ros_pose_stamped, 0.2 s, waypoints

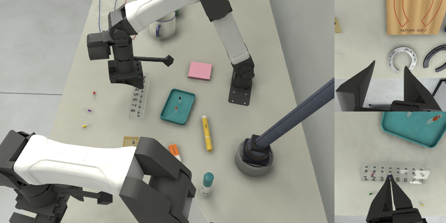R 379 -166 45, 1 0 -100, -41 91 0, 5. L 394 296 113, 2 1 -100, 2 100 1, 75. Camera 133 476 806, 15 -59 -80, -97 -24 0
right_pose: {position: {x: 0.3790, y: -0.1661, z: 0.0448}, orientation: {x: -0.207, y: 0.978, z: 0.001, w: 0.007}}
right_gripper: {position: 0.0049}
left_pose: {position: {x: 0.3937, y: 0.2962, z: 0.1134}, orientation: {x: 0.009, y: 1.000, z: 0.003, w: 0.012}}
left_gripper: {position: 0.0750}

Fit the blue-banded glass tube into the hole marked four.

right_pose: {position: {x: 0.3797, y: -0.1658, z: 0.0420}, orientation: {x: -0.207, y: 0.978, z: 0.001, w: 0.008}}
right_gripper: {position: 0.0031}
left_pose: {position: {x: 0.3937, y: 0.2961, z: 0.1134}, orientation: {x: 0.010, y: 1.000, z: 0.003, w: 0.012}}
